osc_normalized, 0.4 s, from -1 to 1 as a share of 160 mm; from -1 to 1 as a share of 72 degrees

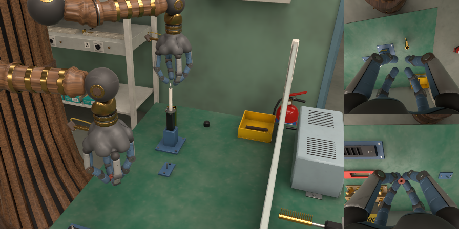R 713 -84 909, 0 0 -100, 35 94 0, 14, tips 0 -17 177, 17 0 178, 0 17 178, -17 0 178. L 502 372 992, 1 -1 -100, -88 47 -1, 34, tips 0 27 179, 27 0 179, 0 -26 179, -26 0 179. Camera 1369 -505 1550, -61 61 -50, 71 70 -1

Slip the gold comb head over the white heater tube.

[0.000, 0.000, 0.000, 0.000, 0.000, 0.000, 1.00, 0.000, 0.000, 0.000, 0.000, 0.000, 0.000, 0.000, 0.000, 0.000, 0.000, 0.000, 0.000, -0.092, 0.118, -0.555, 0.002, 0.002, 0.084, 0.65, 0.000, 0.000, 0.000, 0.000, 0.000, 0.000, 0.000, 0.000, 0.000, 0.000, 0.000, 0.000]
